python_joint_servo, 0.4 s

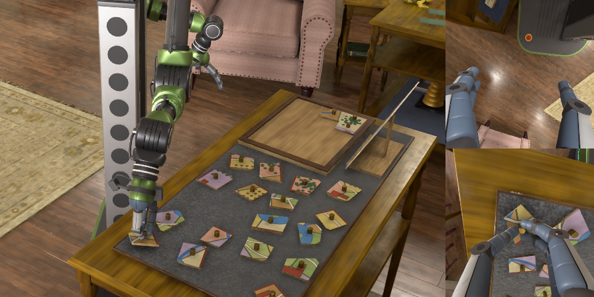R joints 92 18 84 -8 -63 -168, 48 -784 840, 0 0 -100, 22 98 0, 2, tips 0 -10 146, 12 10 147, -12 9 147. L joints 0 -46 122 0 -107 0, 127 220 739, 16 0 -99, -99 0 -16, 126, tips 0 75 145, 12 -74 147, -12 -74 147. Torso joints 634. Base. Camera 217 -2001 1826, 0 85 -52, 100 3 6
right.servo_j([1.603, 0.309, 1.473, -0.133, -1.095, -2.938])
right.gripper.move(0.002)
right.move_thumb(0.000, -0.010, 0.146)
right.move_index(0.012, 0.010, 0.147)
right.move_middle(-0.012, 0.009, 0.147)
left.servo_j([0.000, -0.799, 2.134, 0.000, -1.871, -0.002])
left.gripper.move(0.126)
left.move_thumb(0.000, 0.075, 0.145)
left.move_index(0.012, -0.074, 0.147)
left.move_middle(-0.012, -0.074, 0.147)
torso.move(0.634)
base.move(0.000, 0.000, 0.000)

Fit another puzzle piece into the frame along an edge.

right.servo_j([1.498, 0.178, 1.753, -0.159, -1.250, -2.908])
right.gripper.move(0.000)
right.move_thumb(0.000, -0.006, 0.144)
right.move_index(0.012, 0.009, 0.146)
right.move_middle(-0.012, 0.007, 0.146)
left.servo_j([0.003, -0.799, 2.134, -0.001, -1.871, -0.005])
